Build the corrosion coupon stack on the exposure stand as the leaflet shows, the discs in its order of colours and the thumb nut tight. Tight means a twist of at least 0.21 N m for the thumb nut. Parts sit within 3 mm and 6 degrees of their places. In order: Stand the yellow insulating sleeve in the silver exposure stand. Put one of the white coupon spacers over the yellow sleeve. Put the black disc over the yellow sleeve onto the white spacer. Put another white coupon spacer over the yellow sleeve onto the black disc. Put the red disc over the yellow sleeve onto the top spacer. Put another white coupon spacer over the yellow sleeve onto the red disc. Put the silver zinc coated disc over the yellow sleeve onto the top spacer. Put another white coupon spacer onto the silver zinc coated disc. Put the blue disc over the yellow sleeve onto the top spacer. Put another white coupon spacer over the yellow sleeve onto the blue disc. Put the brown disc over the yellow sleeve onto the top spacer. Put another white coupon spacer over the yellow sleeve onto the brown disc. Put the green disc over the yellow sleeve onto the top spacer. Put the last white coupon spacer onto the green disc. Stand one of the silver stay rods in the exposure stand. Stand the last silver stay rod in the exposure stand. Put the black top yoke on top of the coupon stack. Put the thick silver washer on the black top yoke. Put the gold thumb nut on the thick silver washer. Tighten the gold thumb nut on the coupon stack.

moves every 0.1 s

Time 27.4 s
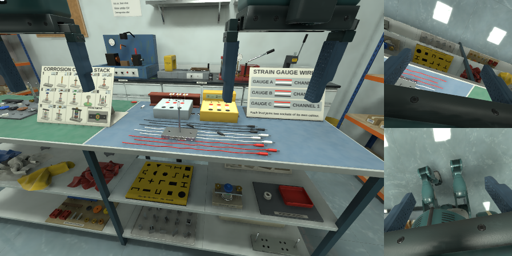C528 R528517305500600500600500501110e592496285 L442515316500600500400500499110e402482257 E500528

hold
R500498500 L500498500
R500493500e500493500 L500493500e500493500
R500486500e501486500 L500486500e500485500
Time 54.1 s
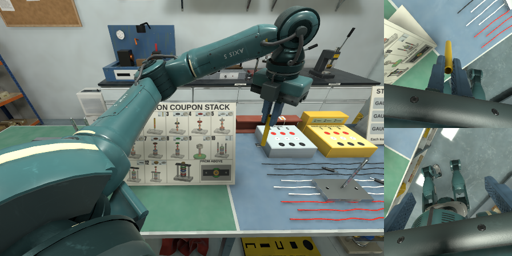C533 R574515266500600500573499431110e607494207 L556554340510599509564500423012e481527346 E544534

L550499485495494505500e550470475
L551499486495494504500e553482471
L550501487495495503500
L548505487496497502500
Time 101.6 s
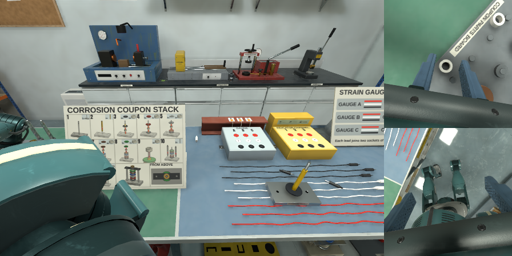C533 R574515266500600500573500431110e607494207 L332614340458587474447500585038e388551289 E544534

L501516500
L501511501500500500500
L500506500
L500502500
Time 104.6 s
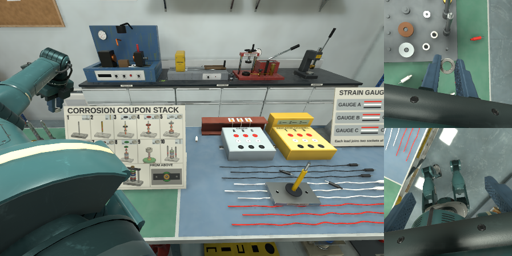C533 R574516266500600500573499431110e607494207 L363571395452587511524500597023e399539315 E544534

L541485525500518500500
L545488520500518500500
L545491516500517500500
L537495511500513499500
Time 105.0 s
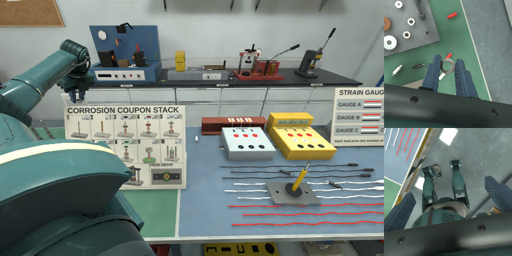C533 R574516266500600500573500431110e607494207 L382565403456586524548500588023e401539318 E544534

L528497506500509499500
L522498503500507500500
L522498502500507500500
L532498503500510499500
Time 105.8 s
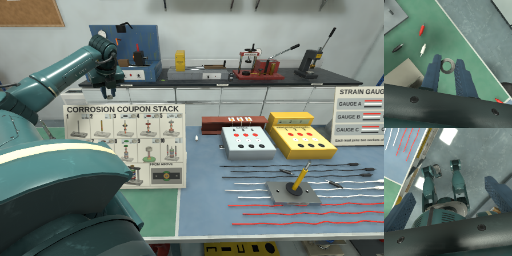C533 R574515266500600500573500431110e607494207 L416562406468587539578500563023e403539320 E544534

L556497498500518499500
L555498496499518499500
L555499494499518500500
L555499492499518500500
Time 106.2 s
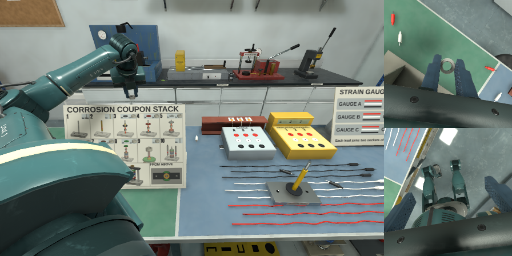C533 R574515266500600500573499431110e607494207 L441561404480587545592501539023e406539324 E544534

L555498491499518499500
L555498491500518499500
L555499490500519499500
L555500490499519500500
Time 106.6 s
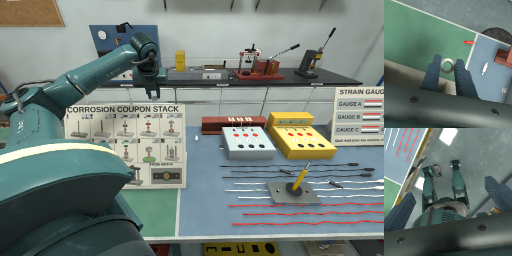C533 R574515266500600500573499431110e607494207 L465560400494587549599500512023e412540330 E544534

L555499490499518500500
L555499490500518499500e522499516
L554499489500518499500e522498514
Re500499500 L554500487500517500500e525498515
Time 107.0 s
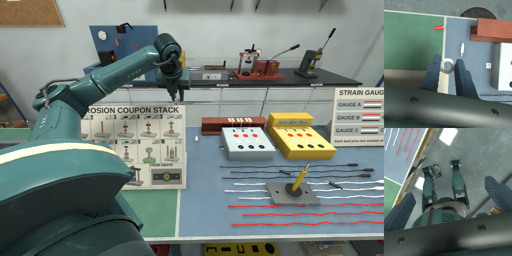C533 R574516266500600500573499431110e607494207 L490561395508587548599500484023e421541337 E544534

L554500485500516500500e528499515
L553500483500514500500
L551502480499512499500
L550503477500511499500
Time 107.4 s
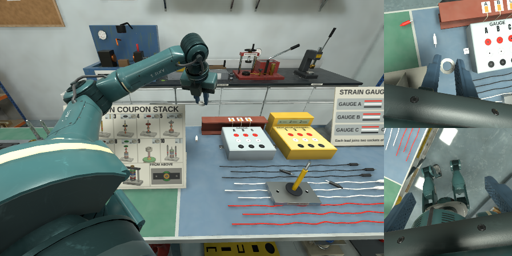C533 R574515266500600500573500431110e607494207 L513560387517588545593500464023e434540344 E544534

L549504476500509500500
L547505474500507500500
L542505474500505499500
L533504477500503499500
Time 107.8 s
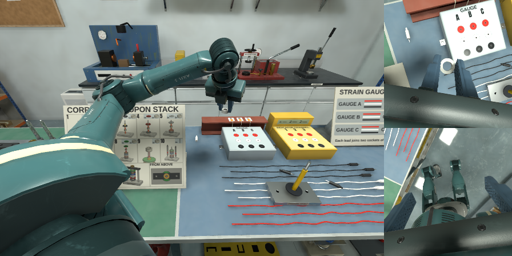C533 R574515266500600500573499431110e606494207 L533562375522587543589500455023e449541348 E544534

L525503482500502500500e521498503
L518503487e516498502
L516503488501501499500e514499501
L523505482e521499501
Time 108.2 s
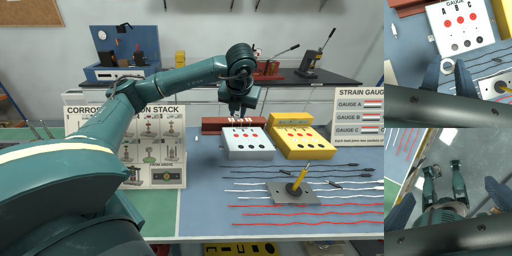C533 R574515266500600500573499431110e607494207 L542564369523587544589500454023e457540349 E544534

L532506475500501500500
L538508470500501500500
L540510468
L541511468501501499500
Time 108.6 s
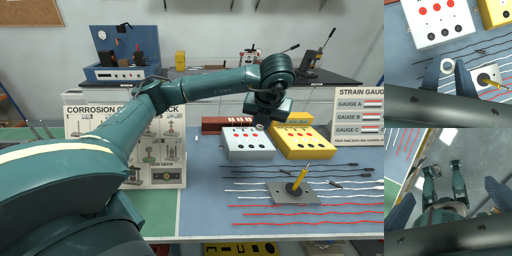C533 R574515266500600500573500431110e607494207 L559568356523587544588500453023e473541349 E544534

L541512468501502499500
L541514467
L541515468
L539516470
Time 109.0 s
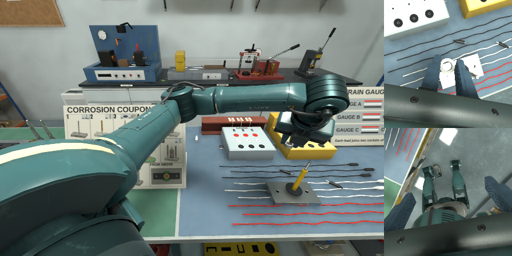C533 R574515266500600500573499431110e606494207 L577574342524587544587500452023e493543344 E544534

L535514472
L526511479
L518508486
L509504493
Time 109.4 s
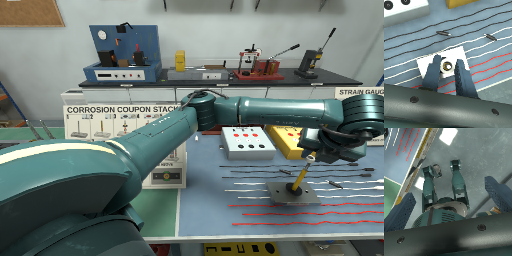C533 R574515266500600500573499431110e607494207 L588579333524587544587500451023e505544337 E544534

hold
hold
hold
L500507500
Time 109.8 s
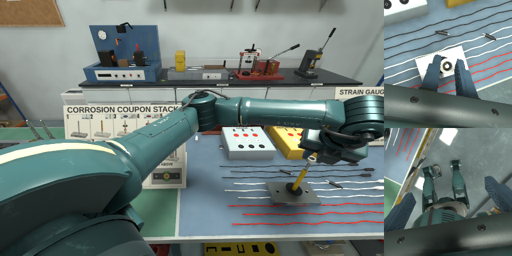C533 R574515266500600500573500431110e607494207 L588579333525587544587500451023e506544337 E544534

L501515499
L501521499
L500522500
L500521500
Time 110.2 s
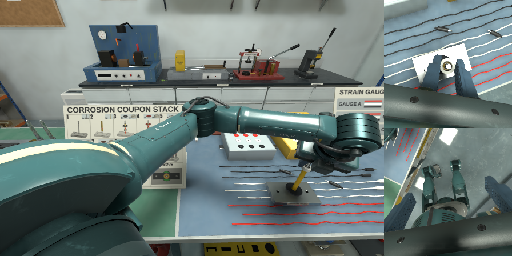C533 R574515266500600500573500431110e607494207 L588588333524587544587500451023e506549337 E544534

L500519500
L500525500
L500533500
L500537500
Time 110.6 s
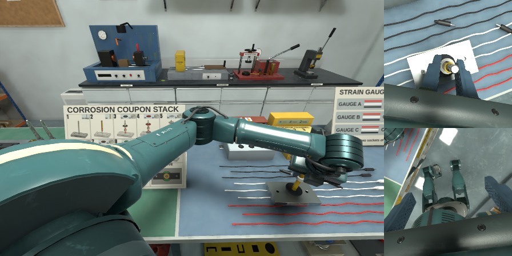C533 R574515266500600500573500431110e607494207 L588601333524587544587500452023e505554336 E544534

L500536499
L499529499
L500519500500500500514
L500510500
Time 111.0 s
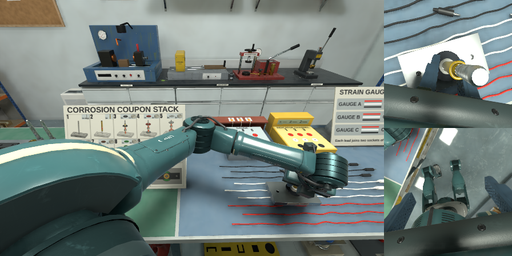C533 R574515266500600500573500431110e607494207 L588612333524587544587500451031e505561335 E544534

hold
hold
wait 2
L500491500
L500480500
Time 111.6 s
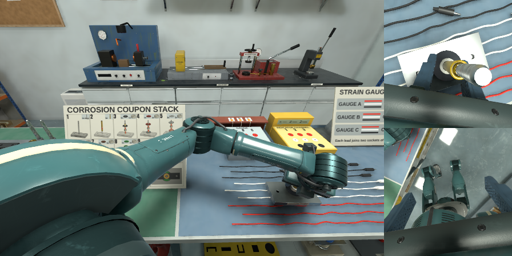C533 R574515266500600500573500431110e607494207 L588611333524587544587500451037e504560335 E544534

L500467501
L500457500
L499450501
L497449503
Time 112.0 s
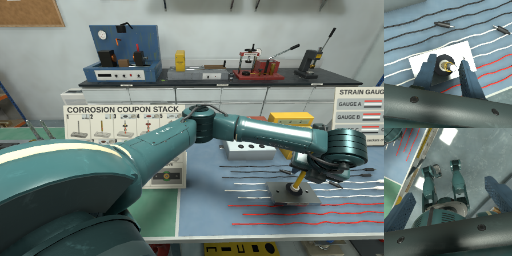C533 R574515266500600500573500431110e607494207 L588593333524587544587500451037e505552337 E544534

L489452510500501500500
L480457518499502501500
L470468525499502501500
L464479529499502501500
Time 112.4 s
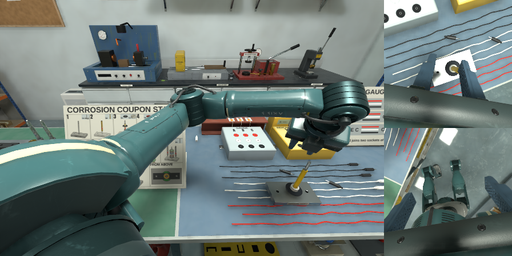C533 R574515266500600500573500431110e607494207 L579574340525587542586500449037e497543342 E544534

L461486532498503501500
L460488533498503501500e454494516
L460490533498503501500
L459490533499503502500
